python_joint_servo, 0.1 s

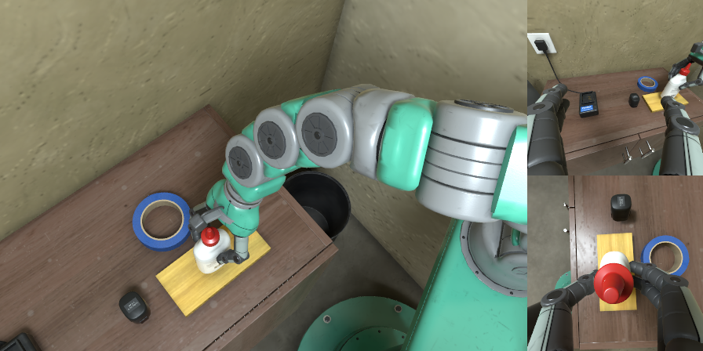R joints -8 5 -21 29 78 19 -4, 522 58 126, 16 38 -91, 92 -39 0, 35, tips 0 -26 145, 12 26 146, -12 26 146. L joints 46 5 28 31 17 16 -22, 518 387 252, 73 -57 -38, -62 -79 0, 126, tips 0 75 145, 12 -74 147, -12 -74 147. Camera 373 242 939, 15 -38 -91, -88 -47 5
right.servo_j([-0.148, 0.079, -0.361, 0.505, 1.367, 0.330, -0.078])
right.gripper.move(0.035)
right.move_thumb(0.000, -0.026, 0.145)
right.move_index(0.012, 0.026, 0.146)
right.move_middle(-0.012, 0.026, 0.146)
left.servo_j([0.802, 0.086, 0.492, 0.537, 0.305, 0.273, -0.376])
left.gripper.move(0.126)
left.move_thumb(0.000, 0.075, 0.145)
left.move_index(0.012, -0.074, 0.147)
left.move_middle(-0.012, -0.074, 0.147)

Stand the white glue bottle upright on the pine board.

right.servo_j([-0.150, 0.081, -0.360, 0.506, 1.368, 0.327, -0.082])
right.gripper.move(0.020)
right.move_thumb(0.000, -0.011, 0.141)
right.move_index(0.012, 0.013, 0.143)
right.move_middle(-0.012, 0.013, 0.143)
